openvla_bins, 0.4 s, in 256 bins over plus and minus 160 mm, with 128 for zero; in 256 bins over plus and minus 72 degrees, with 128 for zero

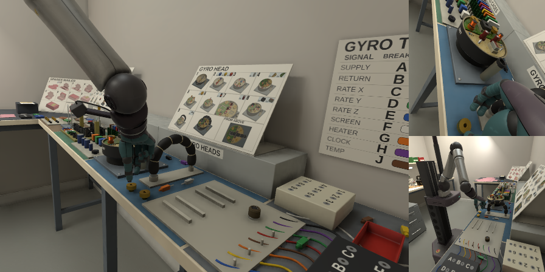R -188 95 587, -7 97 21, -9 -22 97, 31, tips 15 24 124, 24 70 125, 6 70 125, -10 41 66, -21 39 60. Base. Camera 1081, 7 -97 -21

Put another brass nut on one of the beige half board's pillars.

127 142 130 128 128 128 83 128 128 128 128 128 128 128 128 128 128 128 128 128 128 128 128 128 128
